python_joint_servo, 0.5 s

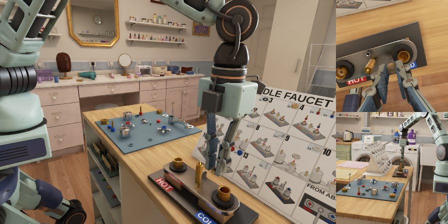R joints 54 39 5 79 -4 63 -53, 392 -449 128, 0 0 -100, 7 -100 0, 16. Torso joints 324. Base. Camera 90 -685 362, 55 77 -31, 82 -57 3
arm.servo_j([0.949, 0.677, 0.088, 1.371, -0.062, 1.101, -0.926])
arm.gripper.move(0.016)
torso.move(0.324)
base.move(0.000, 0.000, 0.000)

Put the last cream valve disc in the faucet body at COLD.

arm.servo_j([0.963, 0.762, 0.084, 1.281, -0.068, 1.099, -0.959])
arm.gripper.move(0.009)
